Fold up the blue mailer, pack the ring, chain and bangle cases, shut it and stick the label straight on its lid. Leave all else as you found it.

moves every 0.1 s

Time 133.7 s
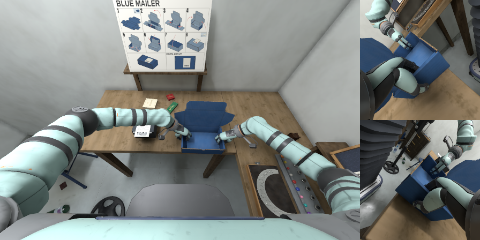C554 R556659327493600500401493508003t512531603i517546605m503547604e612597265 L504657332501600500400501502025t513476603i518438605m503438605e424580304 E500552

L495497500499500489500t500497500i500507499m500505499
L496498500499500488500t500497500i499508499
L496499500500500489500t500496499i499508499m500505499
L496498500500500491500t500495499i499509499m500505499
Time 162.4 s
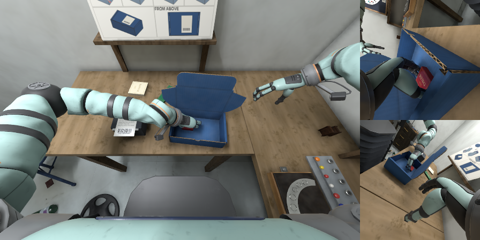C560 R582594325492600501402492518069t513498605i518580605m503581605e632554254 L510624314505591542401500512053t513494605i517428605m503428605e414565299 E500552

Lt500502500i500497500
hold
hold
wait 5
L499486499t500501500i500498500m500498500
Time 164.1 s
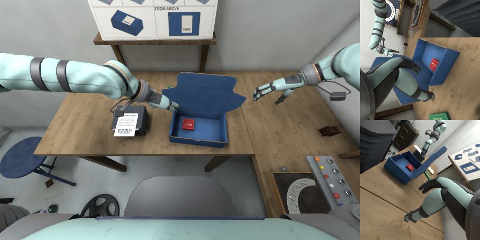C560 R582594325492600501402492518069t513498605i518580605m503581605e632554254 L484596318510591539403500524061t512498604i517423605m503423606e393536289 E500552

L443491518498508501500
L450501527498508501500
L460511536498509501500
L484518543498509501500
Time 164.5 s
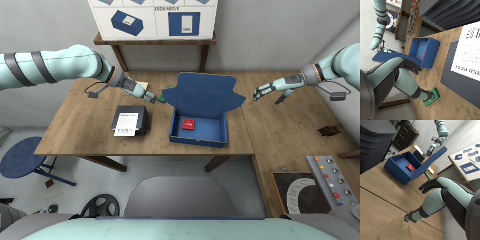C560 R582594325492600502402492518069t513498605i518580605m503581605e632555254 L465598332514593535407500537061t512498604i517423605m503423606e384538281 E500552

L510521547498508501500
L527521546498508501500
L533519542499507501500
L529515533500506501500
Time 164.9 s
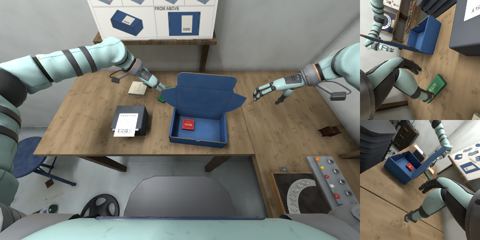C560 R582594324492600501402492518069t513498605i518580605m503581605e632554253 L476608351517594529413501549061t512498604i517423605m503423606e401550295 E500552

L521510522501504501500
L510505511e521503510
hold
hold
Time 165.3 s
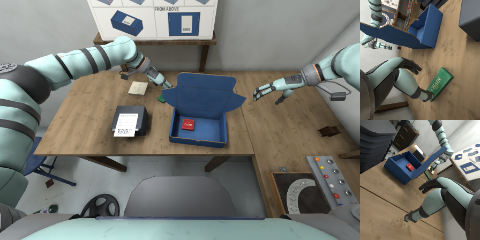C560 R582594324492600501402492518069t513498605i518580605m503581605e632554254 L480610356517594529414500551061t512498604i517423605m503423606e410553300 E500552

hold
L500502500i500501500m500501500
L501506502
L501511504
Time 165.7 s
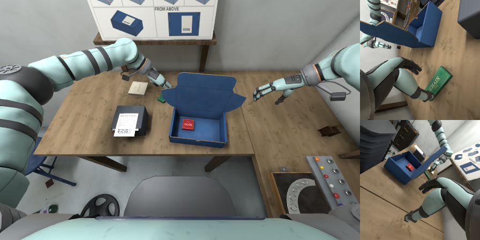C560 R582594325492600501402492518069t513498605i518580605m503581605e632554254 L480612357517594530414500550061t512498604i517424605m503424606e411554301 E500552

L502514504
L502515504
L502515504e512518501
L502515504
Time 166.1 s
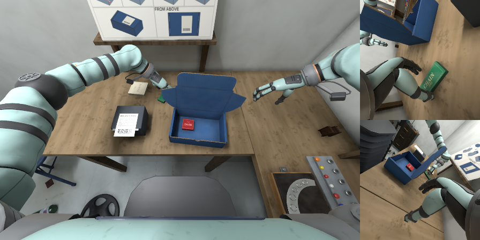C560 R582594325492600501402492518069t513498605i518580605m503581605e632554254 L482620359517594529414500551061t512498604i517424605m503424606e416560301 E500552

L502515504
L502512503
L501508502
hold
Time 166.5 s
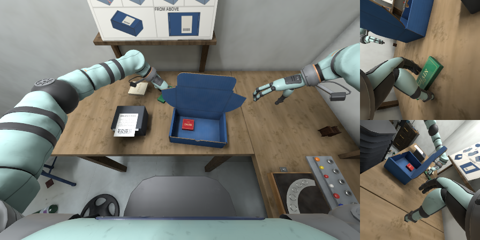C560 R582594325492600501402492518069t513498605i518580605m503581605e632554254 L483625361517594529414500551061t512498604i517424605m503424606e420564302 E500552

hold
hold
Lt500497500i500504500m500503500
Lt500492500i500510500m500508500
Lt500488500i500513500m500512500
